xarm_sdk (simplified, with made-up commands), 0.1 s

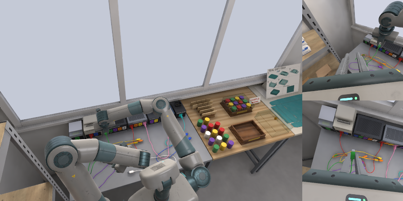R 648 86 233, 30 -2 -95, -9 -100 -1, 17. L 366 155 403, 64 50 -57, 62 -79 0, 30. Base. Camera -183 212 1348, 61 -35 -71, -47 -88 3
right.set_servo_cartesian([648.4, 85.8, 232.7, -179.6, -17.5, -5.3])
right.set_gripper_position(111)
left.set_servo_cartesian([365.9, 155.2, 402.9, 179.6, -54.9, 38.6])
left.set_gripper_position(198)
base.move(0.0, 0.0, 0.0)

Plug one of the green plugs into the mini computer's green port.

right.set_servo_cartesian([681.3, 60.2, 171.4, -180.5, -19.3, -9.0])
right.set_gripper_position(0)
left.set_servo_cartesian([366.2, 155.3, 402.9, 179.6, -55.0, 38.6])
base.move(-0.1, 0.1, 0.0)
